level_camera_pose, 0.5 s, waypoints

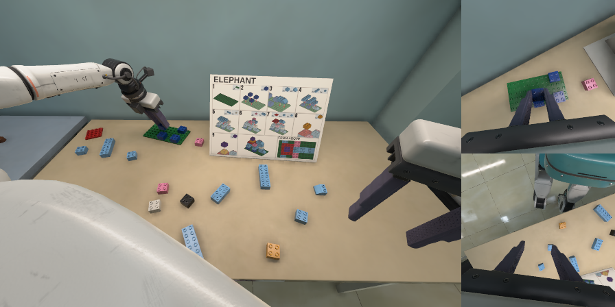R 244 270 102, 0 100 0, -87 0 50, 70. L -292 434 587, 13 94 31, 93 -1 -37, 30. Base. Head 30 47. Camera 503, 0 73 69, 100 0 0
R561568275500600500413500550070 L427609397513594531593499463030 B500500500 E500500

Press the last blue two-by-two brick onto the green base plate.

L429613407511594533595499470000
